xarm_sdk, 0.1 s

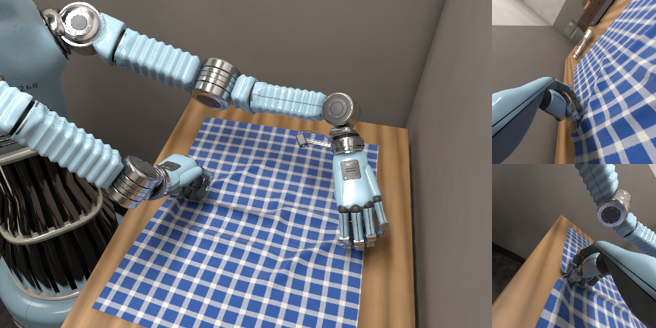R 432 250 15, 2 1 -100, -56 83 0, 0, tips 18 84 125, 25 101 126, 8 94 128, -11 90 122, -28 93 106. L 718 490 30, 17 20 -97, -83 56 -3, 5, tips 16 -79 126, 27 -101 128, 7 -102 128, -11 -104 124, -29 -106 108. Camera 1103 -14 752, -62 40 -67, 53 85 2
right.set_servo_cartesian([432.3, 249.8, 15.4, 179.8, 1.2, -145.8])
right.set_gripper_position(0)
right.move_thumb(17.7, 84.5, 124.7)
right.move_index(25.1, 101.2, 126.3)
right.move_middle(7.8, 94.4, 127.5)
right.move_ring(-11.1, 90.2, 122.4)
right.move_little(-27.7, 92.9, 106.4)
left.set_servo_cartesian([718.5, 490.4, 29.6, -178.3, 14.8, -123.5])
left.set_gripper_position(43)
left.move_thumb(16.4, -79.4, 125.8)
left.move_index(26.5, -100.8, 127.8)
left.move_middle(6.8, -101.9, 127.8)
left.move_ring(-11.1, -103.6, 123.7)
left.move_little(-29.0, -106.3, 108.3)

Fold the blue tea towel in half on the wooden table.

right.set_servo_cartesian([431.7, 249.0, 11.9, 179.9, 1.1, -145.6])
right.move_thumb(17.7, 101.2, 116.8)
right.move_index(24.0, 94.7, 125.0)
right.move_middle(6.2, 84.2, 124.9)
right.move_ring(-11.1, 90.1, 122.5)
right.move_little(-27.6, 92.8, 106.3)
left.set_servo_cartesian([714.6, 491.2, 38.7, -178.8, 11.7, -121.6])
left.set_gripper_position(319)
left.move_thumb(16.3, -60.1, 127.4)
left.move_index(26.5, -118.8, 127.8)
left.move_middle(6.9, -118.9, 127.8)
left.move_ring(-11.1, -118.7, 122.3)
left.move_little(-28.0, -119.3, 107.3)
